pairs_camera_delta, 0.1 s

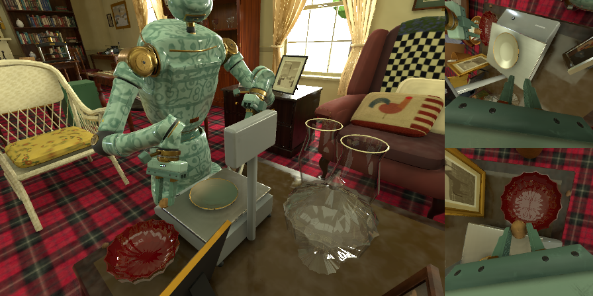R -171 155 660, -9 99 8, -94 -11 33, 32. L 93 -70 838, -29 95 -5, 49 20 85, 20. Camera 601, -5 -89 -45

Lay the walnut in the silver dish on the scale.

R: position x=+34 y=-14 z=+23 rotation rx=-1.4 ry=-8.9 rz=-4.4 grip=-11 | L: position x=+0 y=+0 z=+0
